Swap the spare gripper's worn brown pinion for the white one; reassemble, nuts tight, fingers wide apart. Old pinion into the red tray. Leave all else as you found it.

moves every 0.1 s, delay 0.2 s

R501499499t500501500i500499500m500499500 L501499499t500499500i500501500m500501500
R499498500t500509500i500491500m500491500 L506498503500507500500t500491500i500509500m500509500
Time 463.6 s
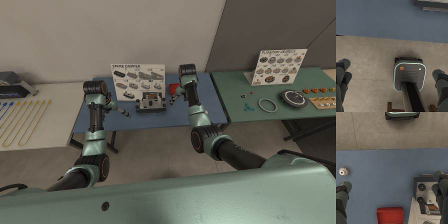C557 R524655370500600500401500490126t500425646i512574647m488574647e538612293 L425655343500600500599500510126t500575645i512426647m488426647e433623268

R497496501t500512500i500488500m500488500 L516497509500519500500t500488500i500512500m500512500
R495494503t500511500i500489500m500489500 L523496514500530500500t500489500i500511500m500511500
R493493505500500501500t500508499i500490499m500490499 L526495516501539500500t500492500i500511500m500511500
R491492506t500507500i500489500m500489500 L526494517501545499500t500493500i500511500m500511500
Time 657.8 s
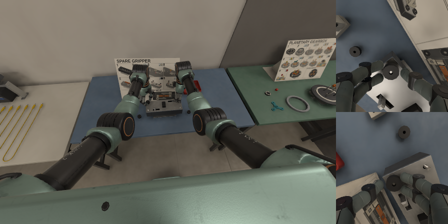C557 R520661383500600500482500402026t500478646i512521647m488521646e539601305 L468661377500600499550500587026t500522645i512479646m488479646e458596297

hold
hold
Rt500505500i500495500m500496500 L500499498501501500500t500496500i500505500m500504500
R500498498500502500500 L500498498501502500500
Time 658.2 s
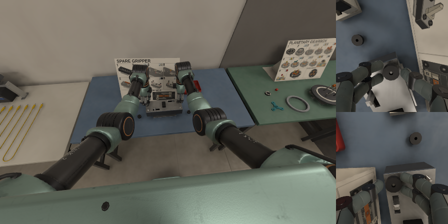C557 R520661382500600500504500400026t500478646i512521647m488521646e539600305 L468661377500600499530501596026t500522645i512479646m488479646e458596297

R500498498500504500500t500505500i500494500 L501499498500505500500m500504500
R500499499500509500500t500501499i500499499m500501500 L501499498500510500500t500501500i500504500m500504500
R500499499500527500500t500510496i500492497m500493498 L501499498500527500500t500496499i500504499m500503499
R501499499500546500500t500520491i500485494m500485495 L500499498500546500500t500486495i500511496m500510497
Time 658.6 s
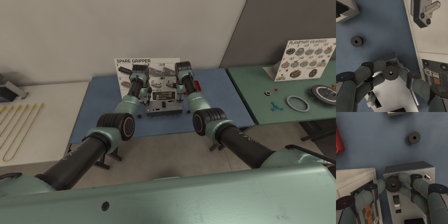C557 R520661382500600500499500400020t500481646i512518647m488519647e539601305 L468661377500600500535500594021t500520645i512482647m488482646e458597297

R501499498500555500500t500520491i500485494m500484494 L500499498500555500500t500476489i500519492m500515493
R501498498500557500500t500517493i500486495 L500499498500556500500t500476488i500521491m500517493
R500498498500557499500t500518493i500486495m500484494 L500498497500557500500t500476488i500522491m500517493
R500498498500556499500t500520491i500484494m500482493 L500498497501556499500
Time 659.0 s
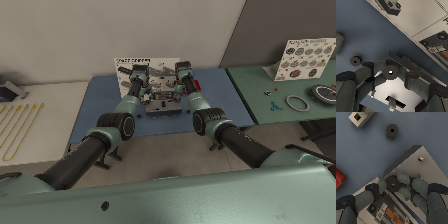C557 R520661382499600500437499422016t500484645i512516646m488518646e539601305 L468661376500600499586500552015t500517644i512484646m488485645e458596297

R500498498500557500500t500521490i500483493m500481492 L500498497500557499500i500521491
R500498498501557500500t500523488i500481492m500479491 L500498497500557500500
R500498498500556500500 L500498498500556500500
R500498499500557500500 L500498498500557499500
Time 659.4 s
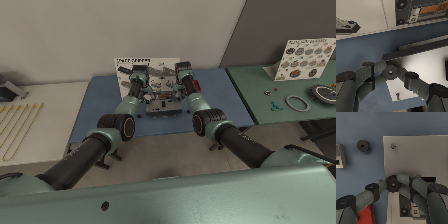C557 R520661382500600499400500495016t500484645i512516646m488518646e539601304 L468661376500600499596500471015t500516644i512484646m488485645e458597297

R500498499500556500500 L499498498500556499500
R500498499500557500500 L499498498501557500500
R500498499500557500500 L499498498500557500500
R500498499500556499500 L499498498500556500500
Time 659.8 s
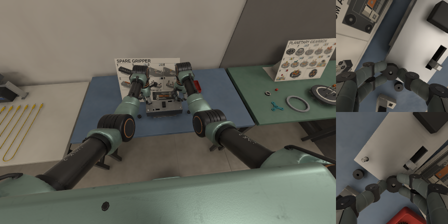C557 R520661381499600499430500572015t500484645i512516646m488518646e539602304 L468661376500600500542500409015t500516644i512484646m488485645e458597297

R500498500500556499500 L499498498500556500500
R500498500501557500500 L499498498500557500500
R500498500501556500500 L500498498500556500500
R500498499500556500500 L500498498500555500500
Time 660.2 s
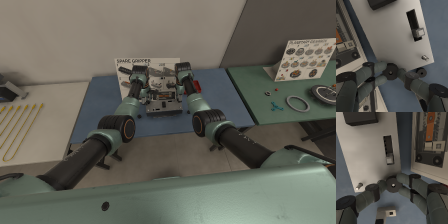C557 R520661381500600499507501600015t500484645i512515646m488517646e539601304 L467661376500600500459500409015t500516644i512484646m488485645e458598296

R501498500500557500500 L500498498500557500500
R501498500500556500500 L500498498500557500500
R501498499500557499500 L500498498500557500500
R501498499500558499500t500524488i500484493 L500498498500557500500
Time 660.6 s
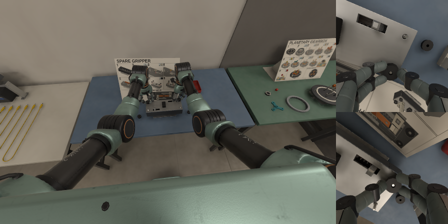C557 R519661381499600500578501562015t500484645i512514646m488517646e539602304 L467661376500600500405500468014t500516644i512484646m488485645e458598296

R501498499500558500500 L500498498500557500500
R501498498500557500500 L500498498500557501500
R501498498500556500500 L500498498500557501500
R501498498500555500500 L500498497500556500500t500477489i500523490
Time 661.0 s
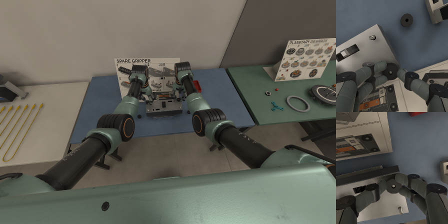C557 R519661382499600500598500482014t500484645i512513645m488518646e539601304 L467661376501600500413501550014t500516644i512484646m488486645e458597296

R500498496499548500500i500490495m500477490 L500498496500548500500
R498498495500535500500i500496499m500475490 L497498496500535500500i500526488m500509496
R497498494500521500500i500502502m500474489 L496498496500521500500i500527488m500504498
Ri500505503m500472488 Li500529487m500496503
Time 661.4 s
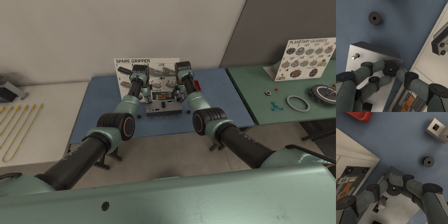C557 R519661383500600500561500421010t500485644i512503641m488520646e538600304 L468661376500600500469500595010t500515644i512481647m488495642e457596296

R495499494t500524488i500503502m500471487
R494499494t500521490i500492496m500473489 L495499496
Li500531486m500494503
Rt500516493i500494497m500479492 Lt500483492i500524490m500496502
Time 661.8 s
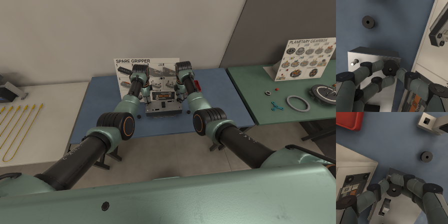C557 R520661383500600500550500414009t500487644i512506643m488521647e539600304 L468661376501600499481501598010t500515644i512480647m488498641e457596297

R494498494t500505498i500503502m500492498 L495499496t500494498i500508498m500499501
Rt500499500i500508504m500501500 L495498496t500501500i500499500m500499500
Rt500498500i500509504m500502500 Lt500502500i500498500m500497500
Rt500498500i500508502m500503500 Lt500503500i500497500m500496501
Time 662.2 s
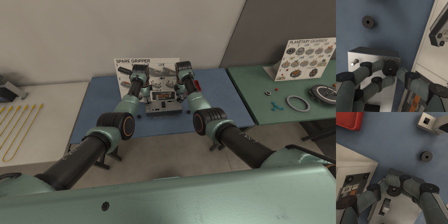C557 R520661383500600500550500414008t500486645i512500641m488521647e539600304 L468661376501600499481501598011t500516644i512479648m488498641e457596297

Rt500497499i500508501m500503499 Lt500503500i500496500m500494501
R495498494t500493500i500520503m500506499 L495497496t500507500i500496499m500481504
R495493494t500492500i500524504m500504499 L495491496500497501500t500505500i500499499m500475505
R496489494499496500500t500494501i500527505m500500501 L494486495500493501500i500501499m500472506
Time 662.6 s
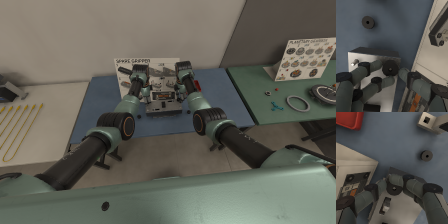C557 R520661383500600500550500414016t500482644i512505642m488525647e539600304 L468661376501600500481500598017t500520645i512475648m488497641e457596297

R498488497500488500500i500512503m500496501 L493485496500485500500t500501501
R501490498500479500500i500501501m500496500 L494488497500476500500m500497502
R504493498500470500500i500495500 L492492497500465500500m500505500
R505493498500462500500 L490495495500456500500
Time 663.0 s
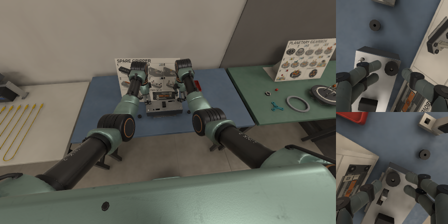C557 R520657383500600500560500420035t500475645i512529647m488526647e539601305 L467656376500600500466500594035t500525645i512475647m488470647e458597297

R506494497500457500500 L488496494500450500500
R506495497501455500500 L487498494500449500500
R506497496500454500500 L487499495500449500500
R507498496500453500500 L488499495499448500500
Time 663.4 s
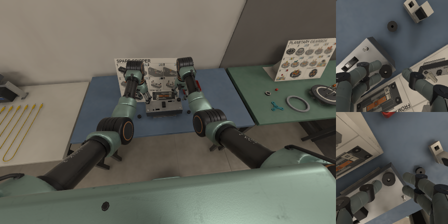C557 R522655382500600500594500466032t500475645i512525647m488524646e539602304 L462654375500600500415500553032t500525646i512476647m488475647e456600295

R508499496500454500500 L488499494499449500500
R508499497500453500500 L487499495500448501500
R507499497500454500500 L488499495500449500500
R507499496500454500500 L488498494500449500500
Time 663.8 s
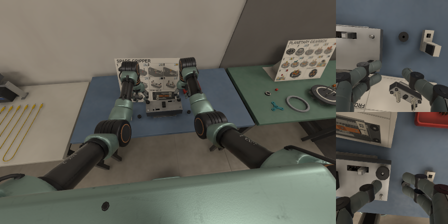C557 R525654381500600500594500535032t500475645i512525647m488524646e541604303 L456654373500600500403500478032t500525646i512476647m488476647e454603293

R507499496500453500500 L488499494500448500500
R507499496500453500500 L488499495500449500500
R508498497500456500500 L488499495500453500500
R508499497500460500500 L488499495500456500500
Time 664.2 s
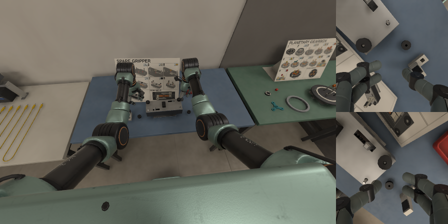C557 R528654380500600500550500587032t500475645i512525647m488524646e543605302 L451654371500600500445500417032t500525646i512476647m488476647e451605292

R508499497500467500500 L488499495500463500500
R507499496500475500500 L489499495500472500500
R504499497500485500500 L493499496500484500500
hold
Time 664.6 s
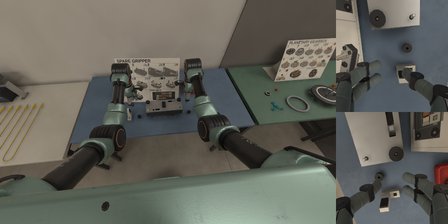C557 R531654379500600500498500600032t500475645i512525647m488524646e545607301 L446654370500600500502500400032t500525646i512476647m488476647e448607290

hold
hold
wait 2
L500499499
L500499500
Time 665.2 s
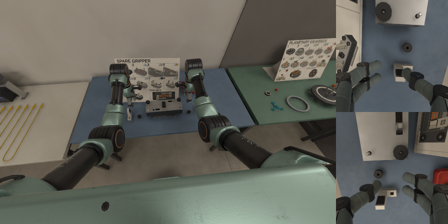C557 R532654379500600500489500599032t500475645i512525647m488524646e545607301 L445654369500600500511500401032t500525646i512476647m488476647e447608290

hold
hold
hold
B496498500
B487491500
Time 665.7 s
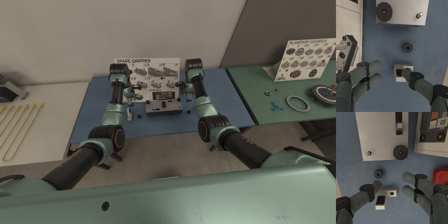C557 R532654379500600500489500599032t500475645i512525647m488524646e545607301 L445654369500600500511500401032t500525646i512476647m488476647e447607290

R501498497 B478484500
B474482500
B481488500
hold
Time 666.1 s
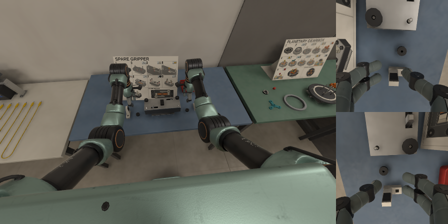C557 R532654378500600499489501599032t500475645i512525647m488524646e545607300 L445655369501600500511500401032t500525646i512476647m488476647e448607290

hold
hold
hold
hold
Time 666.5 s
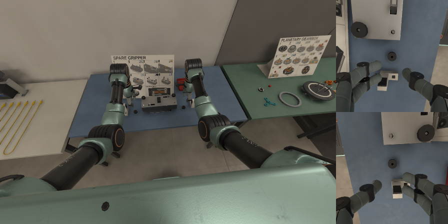C557 R531654380500600500489500599032t500475645i512525647m488524646e545607302 L445654370500600500511500401032t500525646i512476647m488476647e447607291

hold
hold
hold
hold
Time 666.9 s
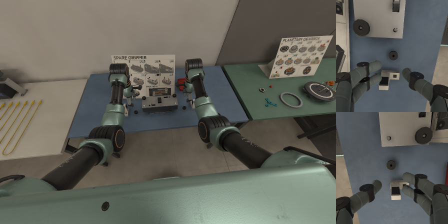C557 R532654379500600500489500599032t500475645i512525647m488524646e545608301 L445654369500600500511500401032t500525646i512476647m488476647e447608291

hold
R498510496 L499510496
R498523493 L498523493
R498534495 L498534494
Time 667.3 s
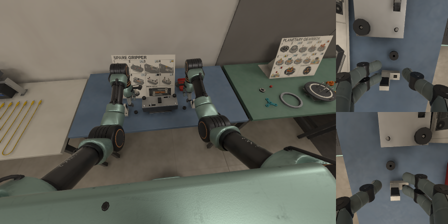C557 R532655379500600500489500599032t500475645i512525647m488524646e545607300 L445655369500600500511500401032t500525646i512476647m488476647e448607290

R499540498 L499540497
R500535499 L500536499
R500524499 L500525500
R500511499 L500510499
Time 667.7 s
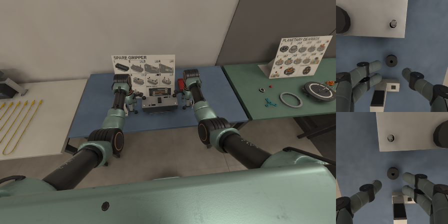C557 R531670378500600499489501599032t500475645i512525647m488524646e545609299 L444670368500600500511500401032t500525646i512476647m488476647e446609288

L500502498
hold
hold
R500504498 L501504498500499500500
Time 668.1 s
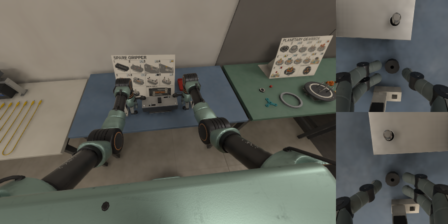C557 R531675378500600500489500599032t500475645i512525647m488524646e545609299 L444675368500600500511500401032t500525646i512476647m488476647e446609288

R500510498501499500500 L502510498500498501500
R500511498 L502510498
R501508499500499500500 L501507498
R501503499 L500503498
